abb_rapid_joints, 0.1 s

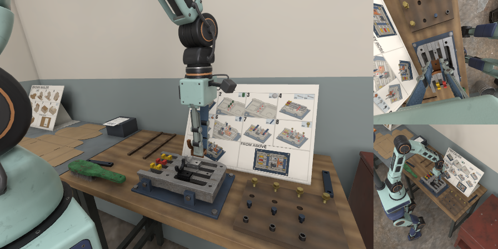R joints -7 18 -12 123 6 40 -113, 415 -18 127, -1 1 -100, -97 -25 0, 24. Torso joints 384. Base. Camera 53 -311 360, 68 64 -34, 67 -74 -6
MoveAbsJ [-7.4,17.8,-11.7,123.5,6.3,39.7,-113.0], vmax, fine, tool0;
g_MoveTo 23.6;
Set_torso [383.6];
Set_base [0.0,0.0,0.0];

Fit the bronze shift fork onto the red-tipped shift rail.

MoveAbsJ [-5.1,21.0,-11.2,124.3,6.8,35.5,-116.1], vmax, fine, tool0;
g_MoveTo 11.6;
